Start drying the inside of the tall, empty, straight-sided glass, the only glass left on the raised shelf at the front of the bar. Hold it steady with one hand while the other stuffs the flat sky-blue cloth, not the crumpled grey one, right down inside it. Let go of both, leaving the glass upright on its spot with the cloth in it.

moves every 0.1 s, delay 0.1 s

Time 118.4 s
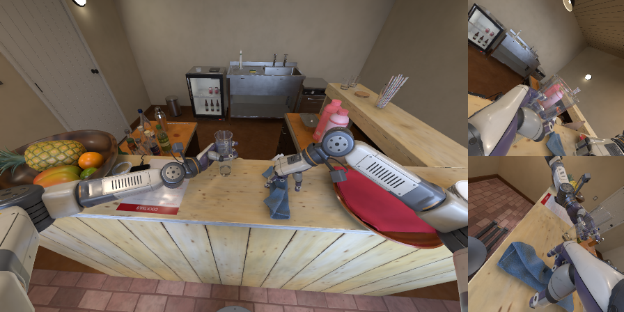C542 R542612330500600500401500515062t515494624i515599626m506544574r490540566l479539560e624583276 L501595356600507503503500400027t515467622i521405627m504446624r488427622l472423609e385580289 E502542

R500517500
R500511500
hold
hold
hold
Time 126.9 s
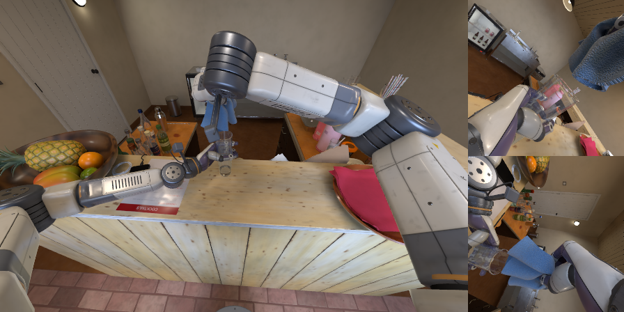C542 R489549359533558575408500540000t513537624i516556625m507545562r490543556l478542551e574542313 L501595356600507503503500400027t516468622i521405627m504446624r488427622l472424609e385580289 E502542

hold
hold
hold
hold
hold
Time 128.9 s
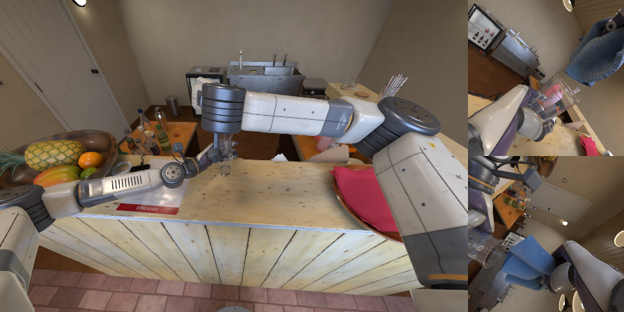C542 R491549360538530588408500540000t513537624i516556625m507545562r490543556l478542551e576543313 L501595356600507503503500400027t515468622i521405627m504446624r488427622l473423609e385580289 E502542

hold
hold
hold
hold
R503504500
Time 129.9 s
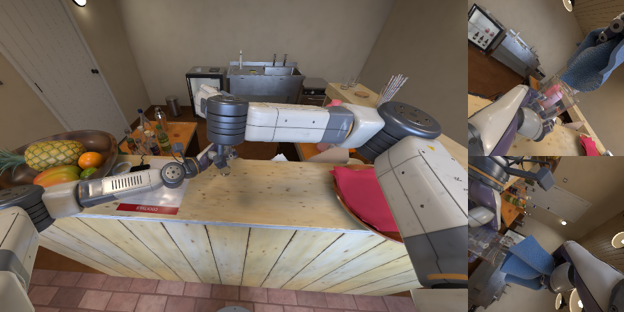C542 R492553360538528588408500540000t513537624i516556625m507545562r490543556l478542551e577545313 L501595356600507503503500400027t515468622i521404627m504446624r488427622l473423609e385580289 E502542

R496505501
R494504503
R495504503
R497504501
R499506500
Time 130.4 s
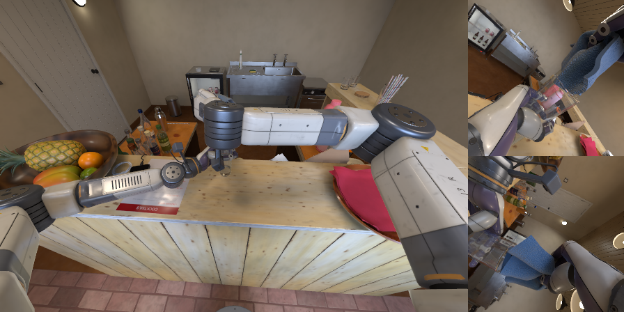C542 R491555361538528588408500540000t513537624i516556625m507545562r490543556l478542551e576546313 L501595356600507503503500400027t515468623i521406627m504447624r488427622l472424609e385580289 E502542

R500509500
R501512500 Lt501486496m500501500l501500500
R502512499
R502512499
R501511499
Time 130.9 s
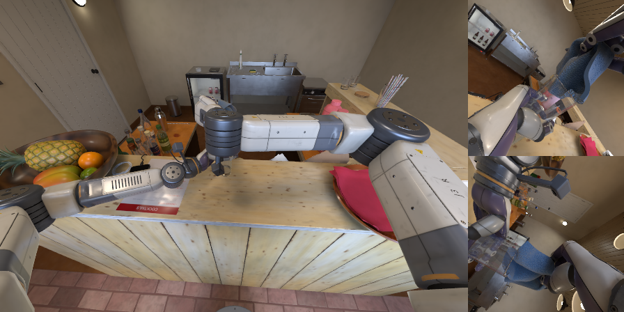C542 R491560361538528588408500540000t513537624i516556625m507545562r490543556l478542551e576549313 L501595356600507503503500400027t515468622i521406627m504447624r488427622l473424609e385580289 E502542

R501508500
R500503500
hold
hold
Lm500502499l499501501
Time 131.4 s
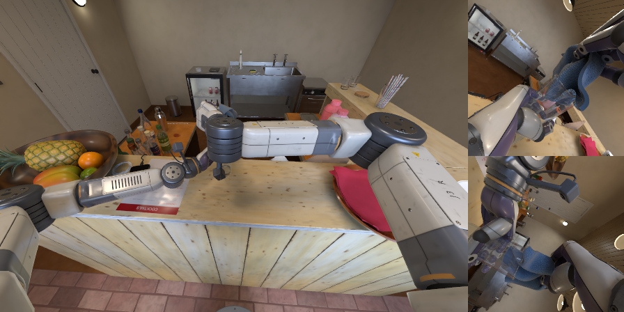C542 R491563361538528588408500540000t513537624i516556625m507545562r490543556l478542551e577551313 L501595356600507503503500400027t515468622i521406627m504447624r488427622l473424609e385580289 E502542

hold
hold
hold
hold
hold
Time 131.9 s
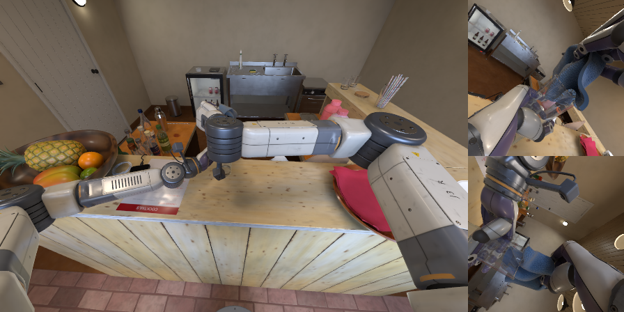C542 R491563361538528588408500540000t513537624i516556625m507545562r490543556l478542551e577551313 L501595356600507503503500400027t515468622i521406627m504447624r488427622l472423610e385580289 E502542

hold
hold
hold
hold
R500505499497502502500
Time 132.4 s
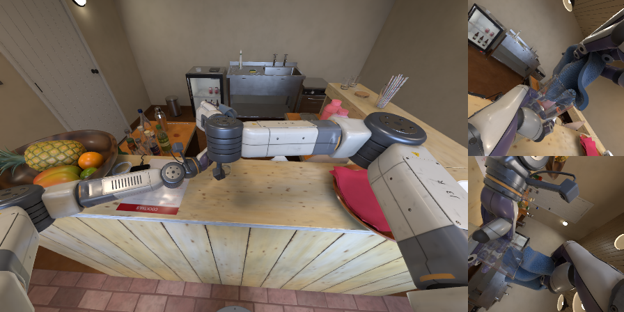C542 R491563361538528588408500540000t513537624i516556625m507545562r490543556l478542551e577551313 L501595356600507503503500400027t515468622i521406627m504447624r488427622l472423610e385580289 E502542

R500509498493503504500
R500512497490504505500
R501510498489505505500
R501509498488505506500
R501507499488506507500e495503501
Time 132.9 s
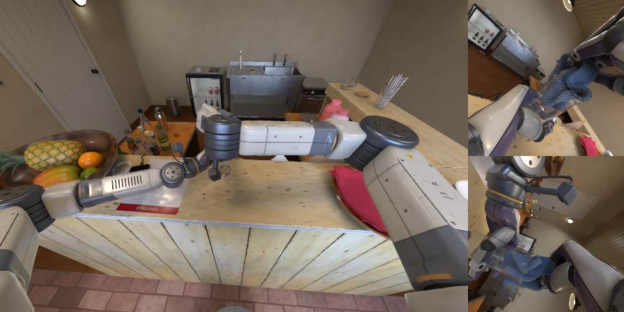C542 R491567360540540582410500544000t513537624i516556625m507545562r490543556l478542551e575553314 L501595356600507503503500400027t515468622i521406627m504447624r488427622l472423610e385580289 E502542

R500505500487506508500e495503501
R500504500486506508500e496503501
R501504500486506509500e497503500
R501504500486506509500e499506501 Lt501485496i500503500l501500500
R501502501488505511500e501507500
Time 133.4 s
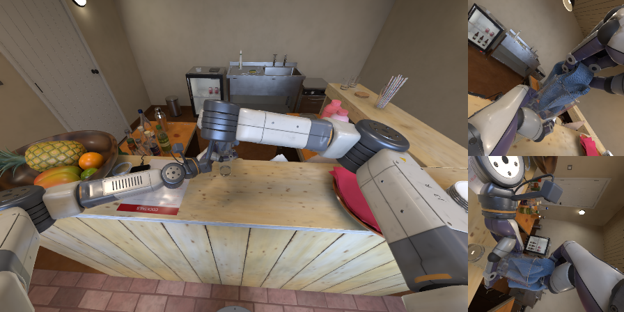C542 R491571359541562567415499553000t513537624i517556625m507545562r490543556l478542551e573555314 L501595356600507503503500400027t515468622i521406627m504447624r488427622l472423610e385581289 E502542

R501501501489504512500
R502501501490503513500
R502501501490502514500
R502501501491502515500
R502501501491502515500
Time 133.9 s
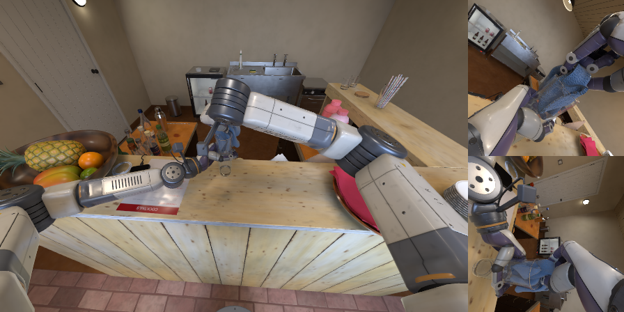C542 R492572359530581551419493559000t512537624i517556625m507545562r490543556l478542551e575559314 L501595356600507503503500400027t515468622i521406628m504447624r488427622l473423609e385580289 E502542

R503501501492502515500
R502501501492502515500
R502502501491502516500
R502502502491502516500
R502502502491502515500
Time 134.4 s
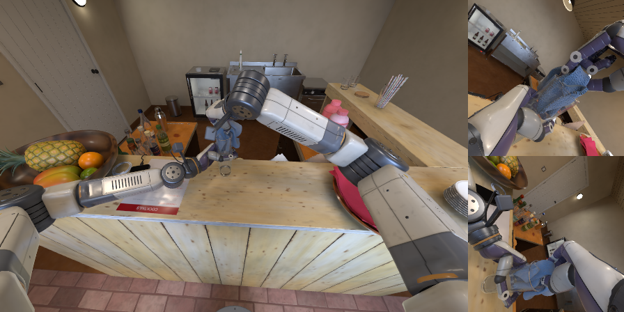C542 R492573359509592537425482563000t512537624i517556625m507545562r490543556l478542551e580567312 L501595356600507503503500400027t515468622i521406628m504447624r488427622l473423609e385580289 E502542

R501502502491502515500
R501503502491502515500
R502503502491502515500
R502503502492502515500
R502503502492502514500
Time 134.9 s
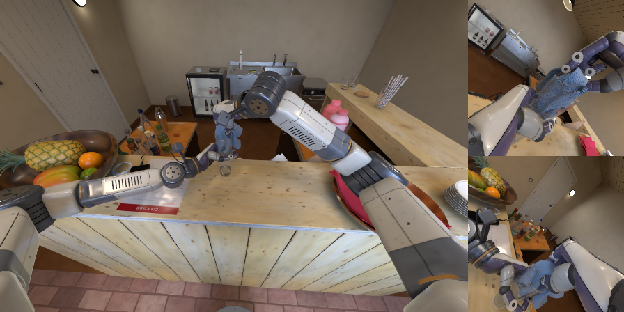C542 R492574359486596523433474569000t511538623i517556625m507545562r490543556l478542551e584575309 L501595356600507503503500400027t515468622i521406628m504447624r488427622l473423609e385580289 E502542

R501503502495502510500
hold
hold
R499501500
hold
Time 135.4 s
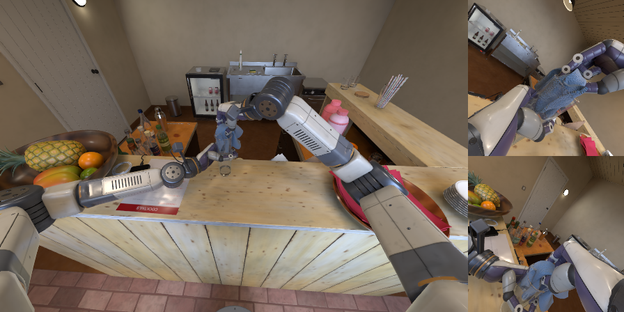C542 R492574359473595517438470573000t511538623i517556625m507545562r490543556l478542551e585580307 L501595356600507502503500400027t515468622i521406627m504447624r488427622l473423609e385580289 E502542

hold
R498501502500499499500t505515495i502486494m500500502r500499502l500499501
R497500503t504504499i500496499m500497504r500497503l501499503
R495500503500499499500t504493501i499507501m500499507r500498508l501498507
R493500503t504494501i499506501m500500509r500497506l500499505
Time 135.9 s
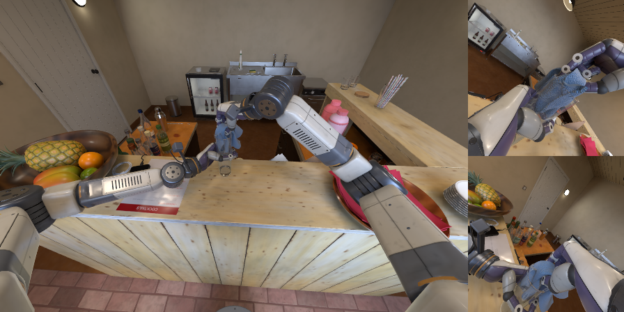C542 R491574359474595516438470572000t511537623i516556625m507544564r490542557l478541552e585579308 L501595356600506503503500400027t516468622i521406627m504447624r488427622l473423609e385581289 E502542

R492501503t505487501i498517501r500500503l500499503
R491501503t504495500i498514502m500500505r500500502l500500502
R491503504t504485499i498528501r500500502
R490504505t503494500i497523503r500500502
R490505506t503482499i498539501r500500502l500500501
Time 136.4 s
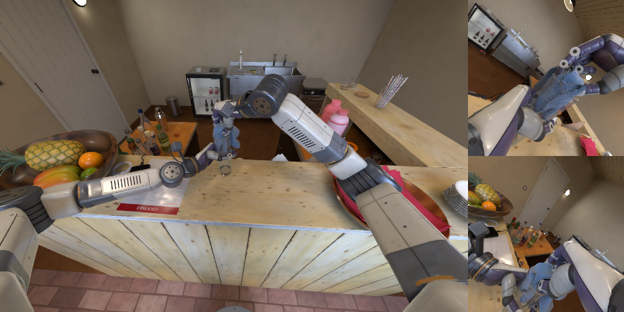C542 R488574360474595516437470572010t515525624i517556622m507543574r490540564l478540558e582579309 L500595357600506503503499400027t517468622i521405627m504447624r488427622l473423609e385581289 E502542

R491505505t503491499i500511500
R492505504t503483498i501506500
R492507504t504486498l501500501
R492508505t504484499i500505501
R493509505
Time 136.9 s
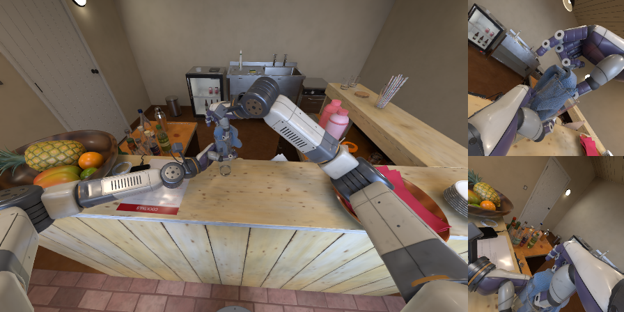C542 R485576363474595516437471572048t514501622i515587625m507543574r490540566l478539559e579579310 L501595356600507503503500400027t515468622i521406628m504447624r488427622l473422609e385580289 E502542

R493509505t505490499i500508500
R493510505t506494500
R493511505t507490499i500509500
R493511505t507497501i500504500
R494512506t507494498i500508498
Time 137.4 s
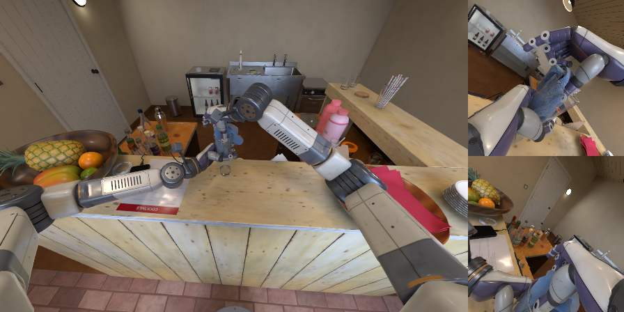C542 R482581366474595516437471572069t513486621i515597625m507543574r490540566l479539560e576581310 L501595356600507503503500400027t515468622i521406628m504447624r488427622l473422609e385580289 E502542

R495512505t508498499
R496509503t507501500
Rt508504502
Rt508508503
Rt506510504
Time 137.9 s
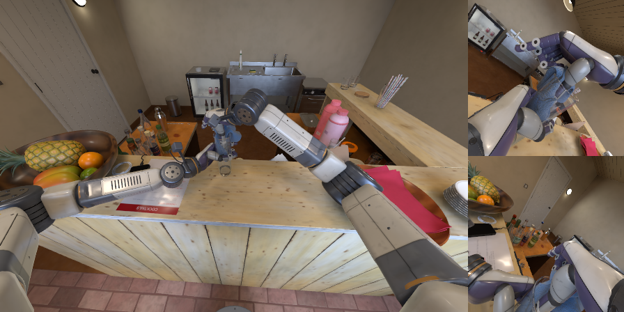C542 R480584368474595516437471572078t514479619i515601625m507543574r490540566l479539560e575582310 L500595356600506503503500400027t516468622i521406627m504447624r488427622l473423609e385581289 E502542

Rt505511504
R498503501t506511504
Rt506512504
Rt506512504
Rt507512504
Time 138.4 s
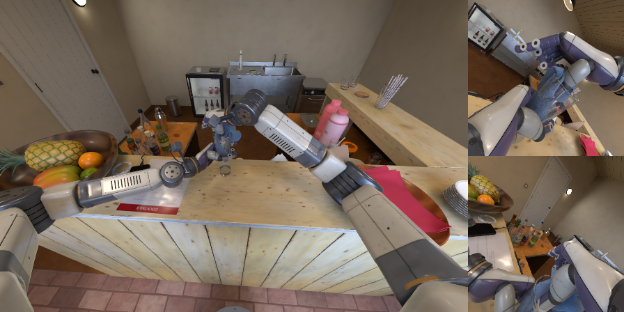C542 R480584368474595516437471572074t514483621i515601625m507543574r490540566l479539560e575582310 L500595356600506502502499400027t516468622i521405627m504447624r488427622l473423609e385581289 E502542

Rt507513504
Rt505513504
R502499497t505513503
R508497492500501502500t505513503e512501497
R510489491t505511503
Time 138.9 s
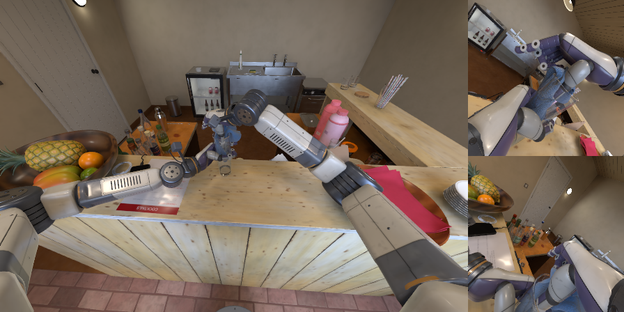C542 R481585367474595516437471572070t514487622i515601625m507543574r490540566l479540560e575582310 L500595356600506502503499400027t516468622i521405627m504447624r488427622l473423609e385581289 E502542

R508480493t505507502
R503469496t505503500m499500500
R500465498t504499499
R498460500t504497498
R498459503t503497499
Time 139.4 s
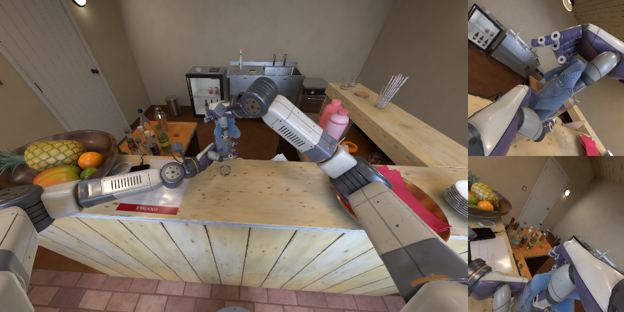C542 R484575365473595516438470572063t516494624i515601625m506544575r490540566l479540560e578578310 L501595356600507503503500400027t515468622i521406627m504447624r488427622l473422609e385580289 E502542

R498465508
R498477513m501500500
R501492515t498497501
R505503515t497496500
R505515509t497497500
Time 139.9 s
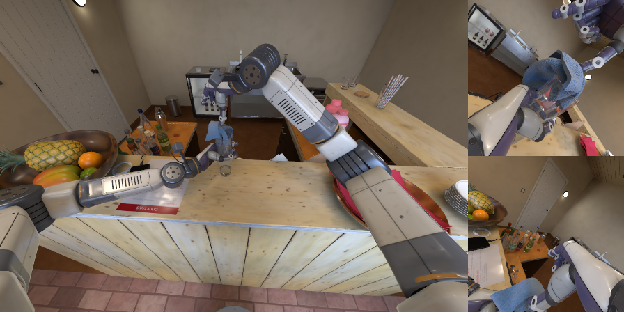C542 R483561368473595516438470572066t518492623i515601625m506544575r490540566l479539560e573568313 L501595356600507503503500400027t515468622i521406627m504447624r488427622l473422609e385580289 E502542

R501521501
R497525495
R496526493
R496529494
R497531496
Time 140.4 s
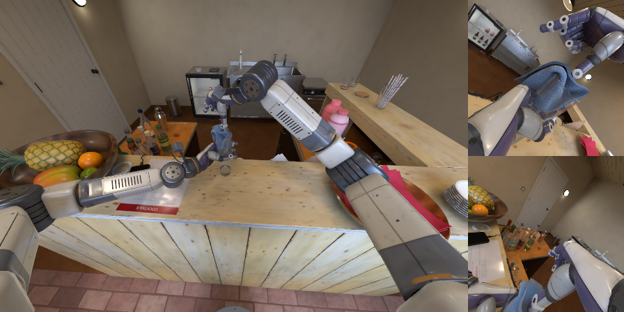C542 R484569370473595516438470572071t516486623i515601625m507544575r490540566l479540560e575574312 L501595356600507503503500400027t515468622i521406627m504447624r488427622l473422609e385580289 E502542

R498532498t498503501e506517494
R498531498
R499529499
R499524500t499504501
R500518501t500505502
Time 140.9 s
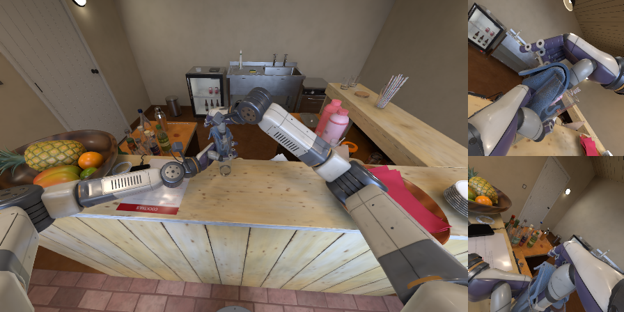C542 R483584368473595516438470572072t515485622i515601625m507544574r490540566l479539560e577582309 L501595356600507503503500400027t516468622i521405627m504447624r488427622l473423609e385580289 E502542

Rm499499501
hold
Rt500505502m499498502
hold
Rm500498503
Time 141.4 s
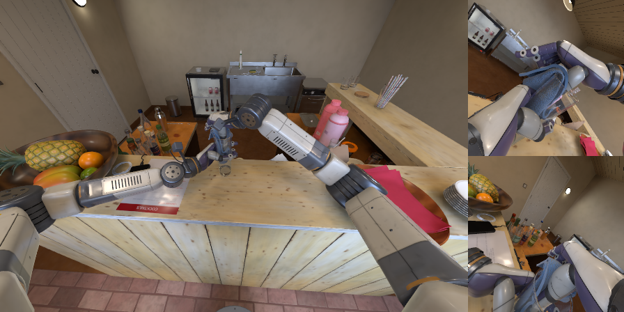C542 R483587368473595516438470572071t515487623i515601625m506545573r490540566l479540560e578584309 L501595356600506502502500400027t515468622i521405627m504447624r488427622l473423609e385581289 E502542

hold
Rm501497502
hold
Rt499504501
hold
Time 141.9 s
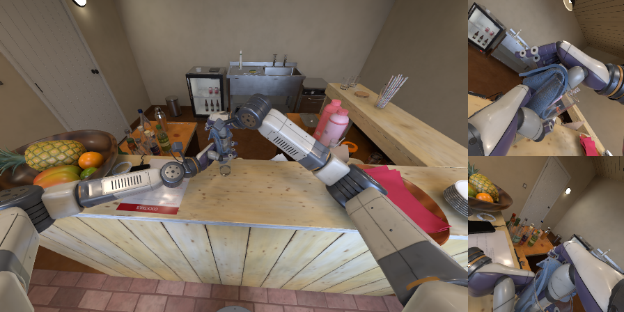C542 R483587368473595516438470572070t515488623i515601625m506544574r490540566l479539560e578584309 L501595356600506502502500400027t516468622i521405627m504447624r488427622l473423609e385581289 E502542

hold
hold
Rm500499502
hold
hold
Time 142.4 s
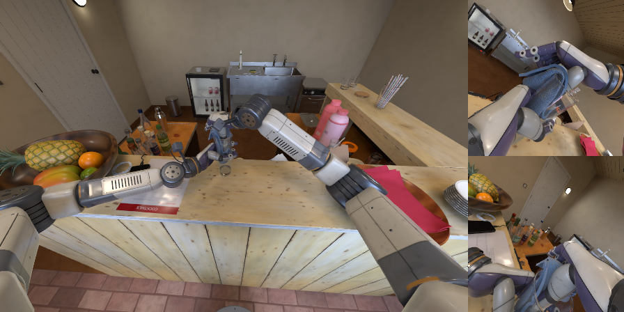C542 R483587368473595516438470572070t515488623i515601625m506543574r490540566l479540560e578584309 L501595356600506502502500400027t515468622i521405627m504447624r488427622l473423609e385581289 E502542

hold
hold
hold
hold
Rt499505501
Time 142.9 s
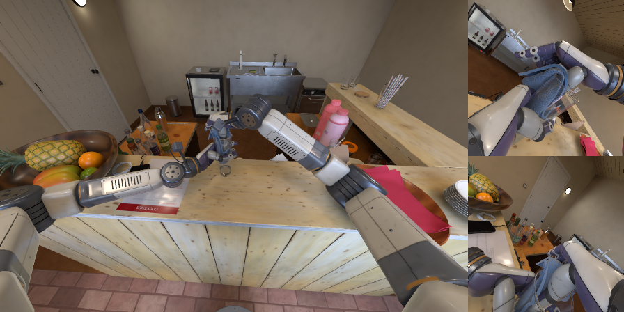C542 R483587368473595516438470572070t515488623i515601625m506543575r490540566l479540560e578584309 L501595356600506502502500400027t516468622i521405627m504447624r488427622l473423609e385581289 E502542

hold
hold
R499505501
hold
Rt499504500
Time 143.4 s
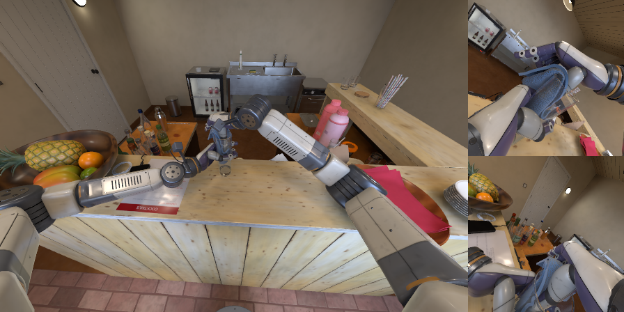C542 R483588368473595516438470572069t515488623i515601625m506543575r490540566l479539560e578584309 L501595356600506502502500400027t516468622i521405627m504447624r488427622l473423609e385580289 E502542

hold
hold
Rm500500499
hold
hold
